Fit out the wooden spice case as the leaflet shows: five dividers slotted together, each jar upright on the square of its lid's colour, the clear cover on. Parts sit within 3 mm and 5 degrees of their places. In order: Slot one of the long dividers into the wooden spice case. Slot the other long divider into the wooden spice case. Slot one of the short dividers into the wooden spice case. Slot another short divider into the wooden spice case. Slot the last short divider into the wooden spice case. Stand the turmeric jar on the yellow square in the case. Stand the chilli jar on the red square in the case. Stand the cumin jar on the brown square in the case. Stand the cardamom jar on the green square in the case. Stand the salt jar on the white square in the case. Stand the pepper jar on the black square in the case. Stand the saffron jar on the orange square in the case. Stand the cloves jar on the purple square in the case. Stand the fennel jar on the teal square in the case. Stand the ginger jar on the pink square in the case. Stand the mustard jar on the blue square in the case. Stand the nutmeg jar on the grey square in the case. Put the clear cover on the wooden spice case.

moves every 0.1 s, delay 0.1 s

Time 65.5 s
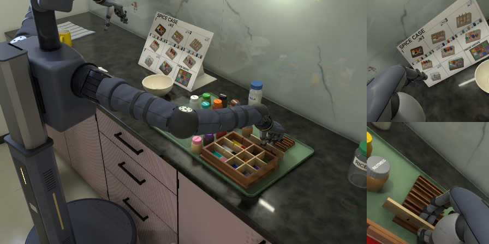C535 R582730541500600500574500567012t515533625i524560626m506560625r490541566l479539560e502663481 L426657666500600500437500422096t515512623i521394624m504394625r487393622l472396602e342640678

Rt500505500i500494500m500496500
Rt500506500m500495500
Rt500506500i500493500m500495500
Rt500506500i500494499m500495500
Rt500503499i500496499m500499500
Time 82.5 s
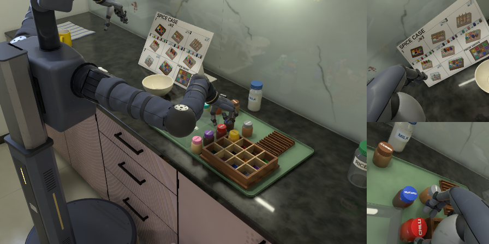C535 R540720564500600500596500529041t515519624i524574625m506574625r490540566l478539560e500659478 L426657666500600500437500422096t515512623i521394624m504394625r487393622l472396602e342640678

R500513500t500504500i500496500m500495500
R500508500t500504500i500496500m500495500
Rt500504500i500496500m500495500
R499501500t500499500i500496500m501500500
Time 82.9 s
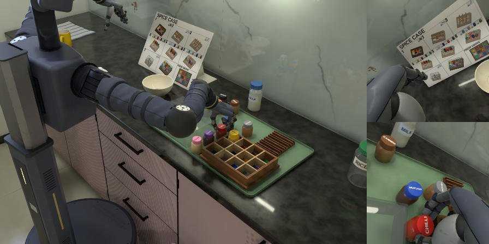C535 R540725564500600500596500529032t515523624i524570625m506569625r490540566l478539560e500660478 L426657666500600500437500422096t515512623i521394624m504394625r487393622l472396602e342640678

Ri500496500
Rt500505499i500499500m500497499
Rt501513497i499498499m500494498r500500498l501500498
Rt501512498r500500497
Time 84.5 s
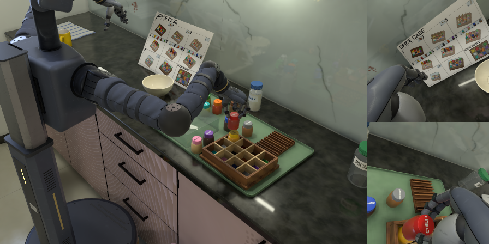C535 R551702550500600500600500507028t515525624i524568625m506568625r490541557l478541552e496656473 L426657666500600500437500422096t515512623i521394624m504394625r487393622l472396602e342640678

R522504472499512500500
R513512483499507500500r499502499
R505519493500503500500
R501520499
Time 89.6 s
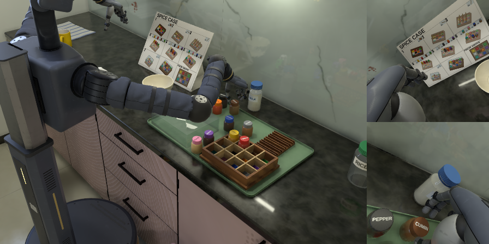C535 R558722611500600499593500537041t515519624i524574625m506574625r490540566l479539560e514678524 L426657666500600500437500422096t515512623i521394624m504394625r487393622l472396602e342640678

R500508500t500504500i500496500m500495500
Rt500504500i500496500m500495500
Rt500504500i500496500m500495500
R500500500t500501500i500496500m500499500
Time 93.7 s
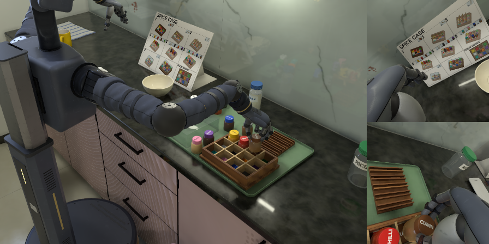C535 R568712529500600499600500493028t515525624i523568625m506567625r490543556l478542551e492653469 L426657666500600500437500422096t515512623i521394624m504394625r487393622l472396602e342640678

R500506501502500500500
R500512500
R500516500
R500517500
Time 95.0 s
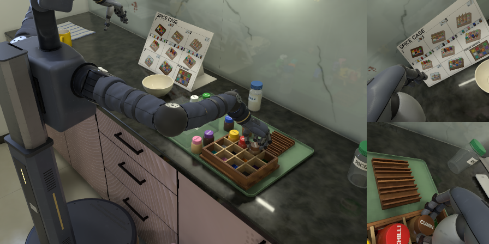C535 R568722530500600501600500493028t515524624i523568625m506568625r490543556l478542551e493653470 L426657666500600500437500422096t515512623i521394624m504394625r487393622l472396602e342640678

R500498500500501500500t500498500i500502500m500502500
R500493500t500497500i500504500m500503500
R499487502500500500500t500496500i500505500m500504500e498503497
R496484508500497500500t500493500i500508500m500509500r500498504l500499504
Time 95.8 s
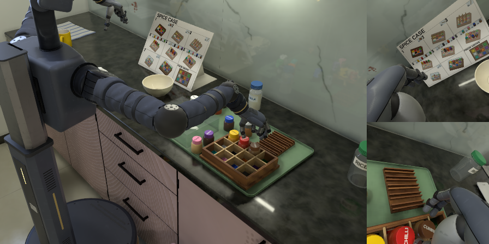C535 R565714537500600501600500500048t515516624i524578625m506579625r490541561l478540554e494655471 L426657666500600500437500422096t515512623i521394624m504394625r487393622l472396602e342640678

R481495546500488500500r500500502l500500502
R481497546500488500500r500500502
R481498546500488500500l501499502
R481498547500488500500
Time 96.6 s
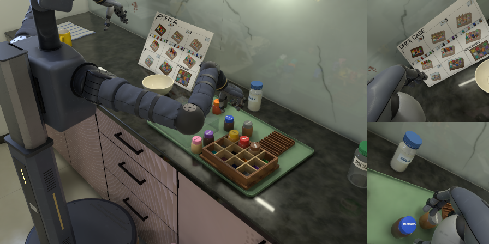C535 R548711579500600501593500537048t515515624i524578625m507579625r490540566l479539559e507666490 L426657666500600500437500422096t515512623i521394624m504394625r487393622l472396602e342640678

R481501546500488500500
R480502546500488500500e510511535
R480503546500488500500e509508536
R481504546500488500500
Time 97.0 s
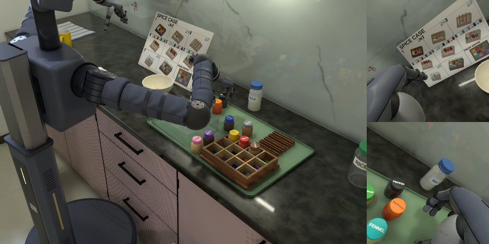C535 R539712599500600500585500553048t515515624i524578625m507579625r490540566l479539559e512672505 L426657666500600500437500422096t515512623i521394624m504394625r487393622l472396602e342640678

R481505545500488500500
R483507540501489500500
R486508534501491500500
R490509523500494500500
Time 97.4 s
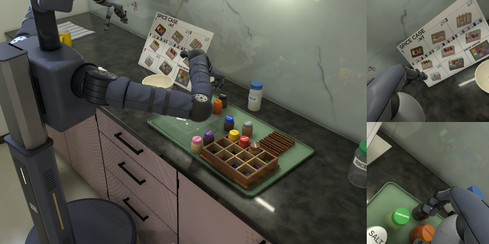C535 R531714619500600500574500568048t515515624i524578625m507578625r490540566l479539559e515676521 L426657666500600500437500422096t515512623i521394624m504394625r487393622l472396602e342640678

R494508512500496499500
R498505504
R499502501
hold
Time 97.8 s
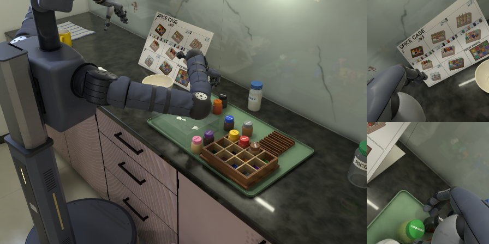C535 R528718626501600499569500573048t515515624i524578625m507578625r490540566l479539559e514678527 L426657666500600500437500422096t515512623i521394624m504394625r487393622l472396602e342640678

hold
R499507499t500504500i500496500m500496500
R498514498t500505500m500495500
R498515499i500496500m500495500
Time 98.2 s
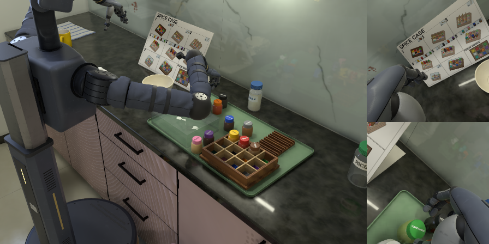C535 R528719626500600500569500572047t515516624i524577625m507578625r490540566l479539559e514679527 L426657666500600500437500422096t515512623i521394624m504394625r487393622l472396602e342640678

R499512500t500504500i500496500m500495500
R500508500i500496500m500495500
R500503500t500503500i500496500m500495500
Rt500503500i500496500m500495500
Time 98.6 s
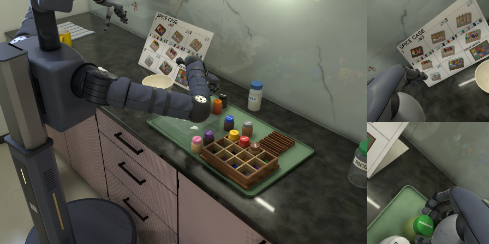C535 R528724626500600500569500572035t515521624i524572625m507571625r490540566l479539559e514681527 L426657666500600500437500422096t515512623i521394624m504394625r487393622l472396602e342640678

Rt500503500m500498500
Rt500499500i500496500m500500499
Ri500501500m500499499
Rt500507499i500499500m500495499r500500499
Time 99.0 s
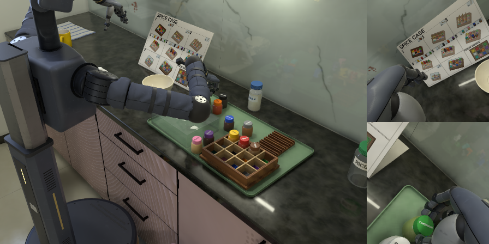C535 R528725626501600500569500572031t515522624i524568625m507568625r490540566l479539559e514681527 L426657666500600500437500422096t515512623i521394624m504394625r487393622l472396602e342640678

R500499500t501514497i499496499m499493498r500500497l500500498
R500492500t501515497i499494499m499492498
R500483500t501514497i499493498m500491497r500500497l501500497e502491500
R500472500t500514497m500491497r500500497e503487501
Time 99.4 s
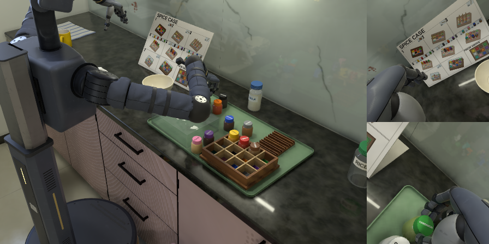C535 R528723626500600500569500572029t516524624i523568625m506567625r491540564l479539558e514680527 L426657666500600500437500422096t515512623i521394624m504394625r487393622l472396602e342640678

R500466498t500515497m500491497l501501498e503486500
R504469490500503501500t500517496r499500497l500500498
R510475480500506500500t501517496l500500498
R515481467500509500500r500500497l500500498
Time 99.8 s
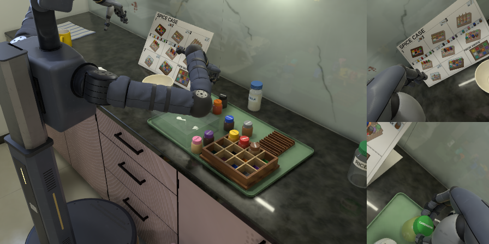C535 R528710624500600500570500571028t515524624i523567625m506567625r490540561l479540555e515675526 L426657666500600500437500422096t515512623i521394624m504394625r487393622l472396602e342640678

R520485458500511500500
R521489454500511500500m500490497r500501498l500501498
R521491454500511500500
R521493454500511500500
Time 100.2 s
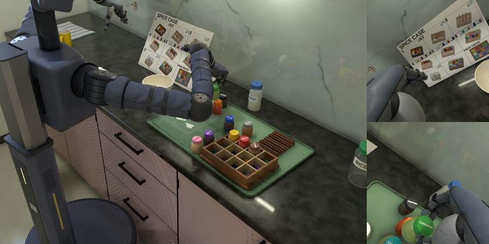C535 R536704607500600500580499559028t515524624i524567625m506567625r490540558l479540552e514671512 L426657666500600500437500422096t515512623i521394624m504394625r487393622l472396602e342640678

R522494454500511501500r500501499l500501499
R522496454499510501500
R522496454499510500500
R521497454500511500500m499490496r499502499
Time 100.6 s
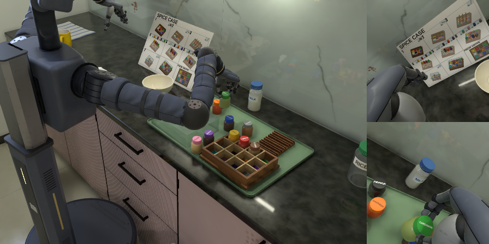C535 R546701586500600500589500545028t515524624i524567625m507567626r490541557l478541551e510666496 L426657666500600500437500422096t515512623i521394624m504394625r487393622l472396602e342640678

R521497453500511500500
R522497453499511500500
R522498453499511500500
R521499454500511499500
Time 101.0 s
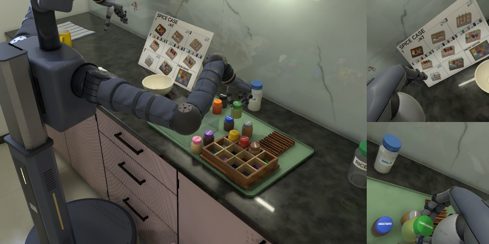C535 R556700565500600500596500530028t515524624i524567625m506567625r490543556l478541551e503661482 L426657666500600500437500422096t515512623i521394624m504394625r487393622l472396602e342640678

R521500454500511499500
R521500454500511500500
R522501454500511500500
R522502454499511500500e489497487
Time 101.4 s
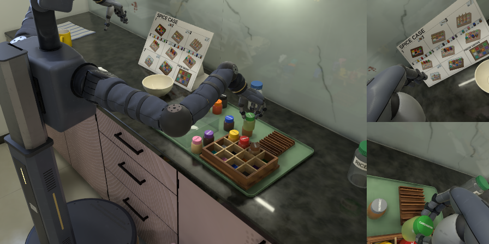C535 R565700544500600500599500513028t515524624i524567625m506566625r490543556l478541551e496656473 L426657666500600500437500422096t515512623i521394624m504394625r487393622l472396602e342640678

R521503455499511500500
R518504460500510500500
R514508468500507500500
R509514481500504499500
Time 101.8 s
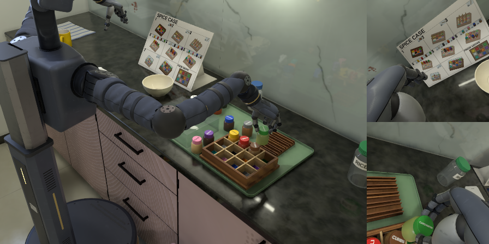C535 R574702525500600500600500497028t515524624i524567625m506566625r490543556l478541551e492654469 L426657666500600500437500422096t515512623i521394624m504394625r487393622l472396602e342640678

R503520493500502499500
R501520498499501500500
R500516500
R500509501
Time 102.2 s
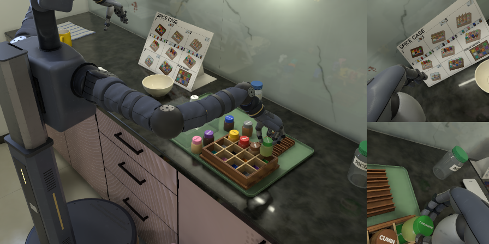C535 R577709519500600500600500493028t515524624i523567625m506566625r490543556l478541551e491654468 L426657666500600500437500422096t515512623i521394624m504394625r487393622l472396602e342640678

hold
R499500500
hold
Rt500516496
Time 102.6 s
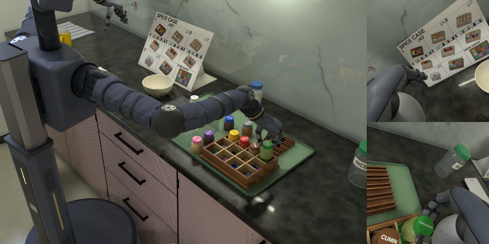C535 R577712520500600499600500492028t515524624i523567625m506566625r490543556l478541551e491654469 L426657666500600500437500422096t515512623i521394624m504394625r487393622l472396602e342640678

R501502500
R501506500499500501500
R501511501
R500515501
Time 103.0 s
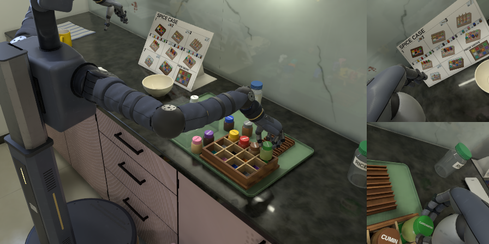C535 R577713519499600499600500492028t515524624i523567625m506566625r490543556l478541551e492654469 L426657666500600500437500422096t515512623i521394624m504394625r487393622l472396602e342640678

R500517500
R500515500
R499510500
R499506500
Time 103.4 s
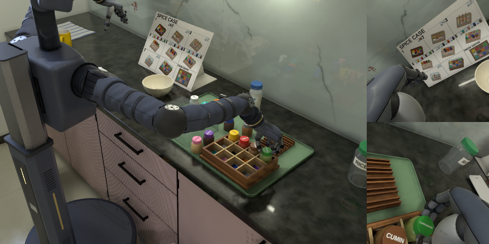C535 R577720520499600498600501493028t515524624i523567625m506566625r490543556l478541551e493655470 L426657666500600500437500422096t515512623i521394624m504394625r487393622l472396602e342640678

hold
hold
hold
hold
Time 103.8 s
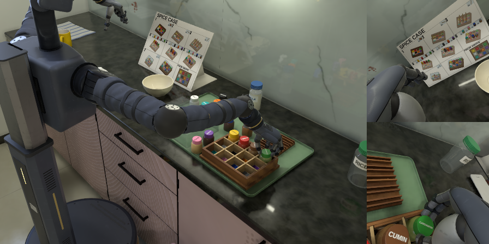C535 R577722520499600499600501492028t515524624i523567625m506566625r490543556l478541551e493655470 L426657666500600500437500422096t515512623i521394624m504394625r487393622l472396602e342640678

hold
Rt500508498i500497499m500495498
R500500500499499500500t501500500i500499500m500499500
Rt500499500i500502500m500501500
R500499500500501500500t500498500i500503500m500503500
R500493500t500497500i500504500m500504500
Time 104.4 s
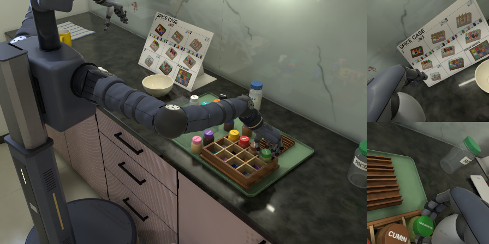C535 R577722520499600498600501493031t516521624i524568625m506567625r490543556l478541551e493655470 L426657666500600500437500422096t515512623i521394624m504394625r487393622l472396602e342640678

R499487501t500493500i500508500m500510500r500499502l500499501
R495485508t500494500i500508501m500509500r501497503l501497503
R489485518r500499505l501498505
R482488529t500499500r500499504
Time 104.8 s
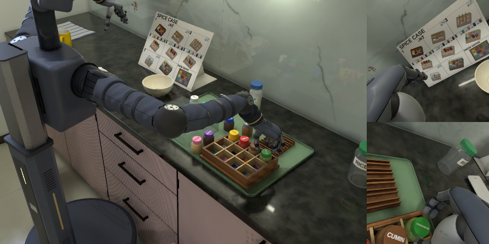C535 R576717521499600498600501492045t515516624i524576625m506576625r490541558l478540552e493654470 L426657666500600500437500422096t515512623i521394624m504394625r487393622l472396602e342640678

R476491538i500501500m500501500l500500502
R474494543500501500500r500500502l500500504
R473495543r500500502
R473497543501501501500r500500502l501500502
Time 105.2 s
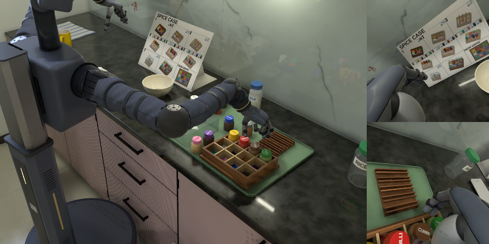C535 R567713537500600498600500491049t515515624i524578626m506579625r490541562l478539557e496656473 L426657666500600500437500422096t515512623i521394624m504394625r487393622l472396602e342640678

R473498544r500500502l500500501
R473498544500501500500r500500502
R473498543
R473500543500501500500r500500501
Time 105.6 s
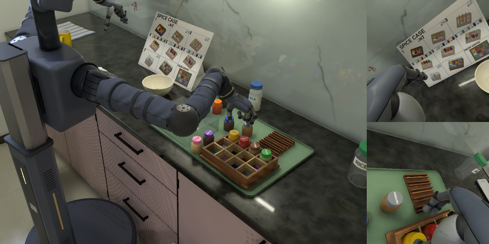C535 R555712556500600499599500490049t515515624i524578626m506579625r490541565l478539559e503662482 L426657666500600500437500422096t515512623i521394624m504394625r487393622l472396602e342640678

R473500544l501500500e518512537
R473500544500501501500e517510540
R473500544e514514541
R473502543500501500500e511516544
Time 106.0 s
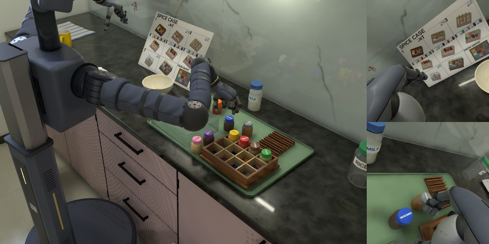C535 R543711576500600499599500488049t515515624i524578626m506579625r490541566l479539560e511668498 L426657666500600500437500422096t515512623i521394624m504394625r487393622l472396602e342640678

R473503543e509512546
R473503544
R473503544501501500500
R472504543e501504547
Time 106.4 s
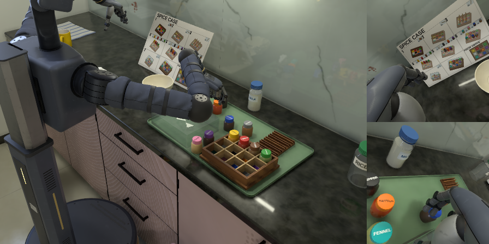C535 R531712595500600499599500487049t515515624i524578626m506579625r490541566l479539560e515674519 L426657666500600500437500422096t515512623i521394624m504394625r487393622l472396602e342640678

R473505542e500492546
R476506538500501500500e498487543
R479508532e496488537
R486509522e497489524
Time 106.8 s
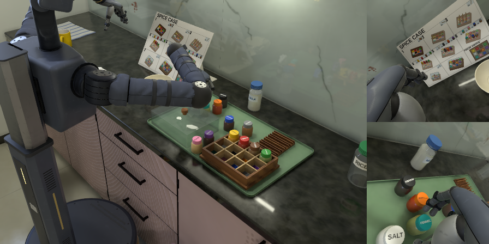C535 R519715614500600500599500486049t515515624i524578626m506579625r490541566l479539560e514672540 L426657666500600500437500422096t515512623i521394624m504394625r487393622l472396602e342640678

R492508513e498489515
R497504505
hold
hold
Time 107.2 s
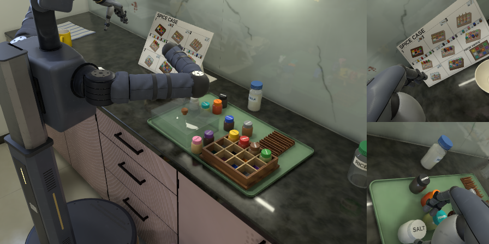C535 R515718621500600500599500485049t515515624i524578626m506579625r490541566l479539560e513668547 L426657666500600500437500422096t515512623i521394624m504394625r487393622l472396602e342640678

hold
R499508500t500504500i500495500m500496500
R498515500t500505500m500495500
R499515499t500505500i500494500m500495500
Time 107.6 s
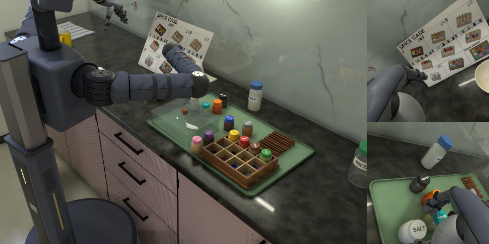C535 R515719621500600500599500486047t515515624i524577626m506578625r490541566l479539560e513669547 L426657666500600500437500422096t515512623i521394624m504394625r487393622l472396602e342640678

R499512500t500504500i500494500m500495500
R500507500t500504500i500494500m500495500
R500503500t500504500i500494500m500495500
Rt500504500i500494500m500495500
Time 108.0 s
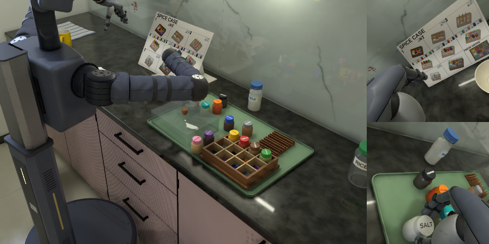C535 R514724621500600500599500486034t515521624i524569626m506571625r490541566l479539560e513671547 L426657666500600500437500422096t515512623i521394624m504394625r487393622l472396602e342640678

Rt500499500i500499500m500495500
Rt500504499i499497499m500498499
Rt500512498i499494498m500497498r500500498l500501498
Rt501517497i499493498m500495498r500500497l501500497
R500498500r500500497l501500497
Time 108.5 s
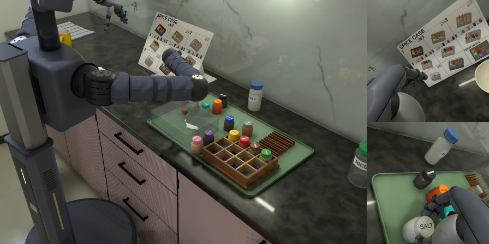C535 R514725620500600500599500486030t515522624i524566625m506568625r490541565l479539559e513672547 L426657666500600500437500422096t515512623i521394624m504394625r487393622l472396602e342640678

R500491500t501516496i499491498m500493498r500500497l501500497
R500481500m500492497r500500497e501489501
R500469500r500500497l500500498e502472502
R500461499t502517496i498490497m499491497r500500497l500500498e503461501
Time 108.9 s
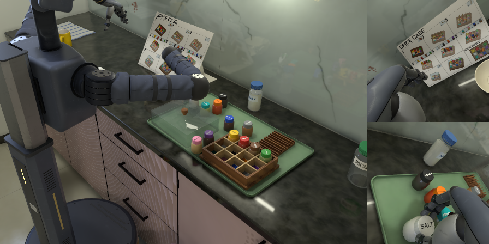C535 R514721620500600500599500486028t515524624i524566626m506568625r490541561l479539555e513669547 L426657666500600500437500422096t515512623i521394624m504394625r487393622l472396602e342640678

R501465495l500500498e502465495 Le499500500
R503475489r500501498l500501498e502473488
R509485475e504485475
R514491462e506494459
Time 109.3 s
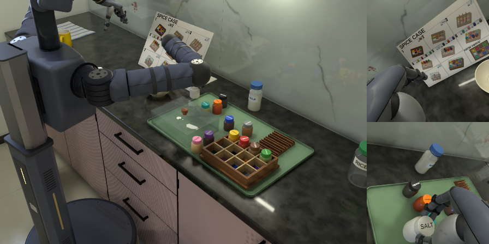C535 R515706618500600500599500485028t515523624i524565626m505567625r490541558l479540553e514655545 L425657666500600500437500422096t515512623i521394624m504394625r487393622l472396602e342640678

R516495453500499500500r499501499l500501499
R517496449500498500500
R517498448
R517499449500499500500r500501499l500501499
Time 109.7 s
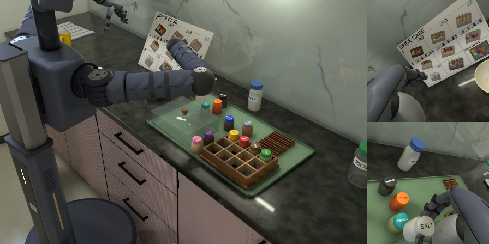C535 R522704599500600500599500487028t515523624i524565626m505567625r490542557l478541551e516654523 L426657666500600500437500422096t515512623i521394624m504394625r487393622l472396602e342640678

R517500449
R518500448499499500500
R518502448499498500500
R517503449
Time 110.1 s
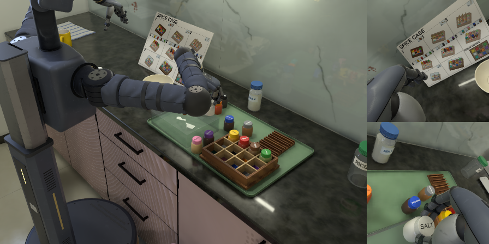C535 R529704575500600500599500489028t515523624i524565626m505567625r490543556l478542551e511657497 L426657666500600500437500422096t515512623i521394624m504394625r487393622l472396602e342640678

R517504449500499500500
R517506450500499500500
R515509455
R512511462500499499500
